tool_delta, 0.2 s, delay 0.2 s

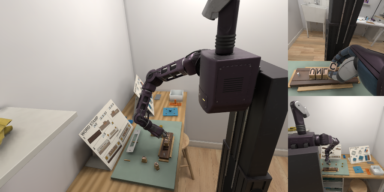R 43 703 831, 33 86 38, 76 0 -65, 19, tips 12 23 104, 20 54 105, 5 55 105, -8 34 48, -18 34 44. Base. Camera 835, -5 45 89, 99 11 0

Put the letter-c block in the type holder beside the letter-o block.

R475529513523500461485t501519494i498489496m500493497r499501499l500501499 B500500500
